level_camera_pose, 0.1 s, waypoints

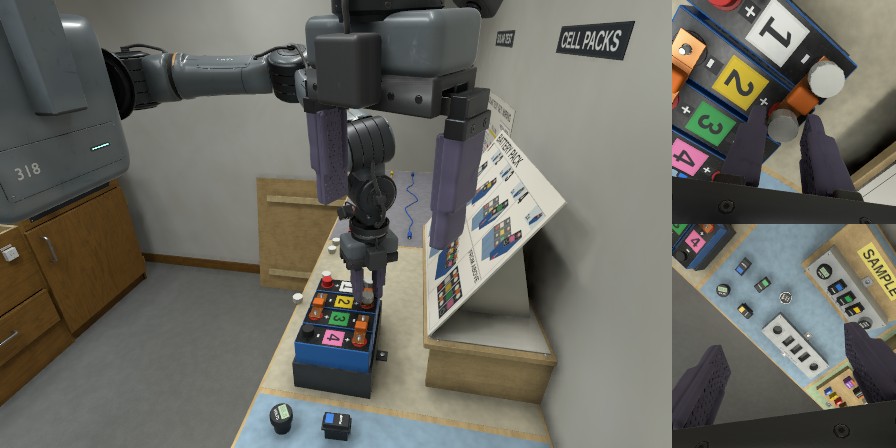R 33 109 249, 3 100 5, 73 2 -69, 94. L 53 431 562, 0 100 0, 96 0 29, 30. Base. Camera 563, -1 45 89, 100 2 0
R508527312503600505573502431094 L513608391500600500596500529030 B500500500

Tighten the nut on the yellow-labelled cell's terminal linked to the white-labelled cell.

R508528312 L513608390500600500551500586031
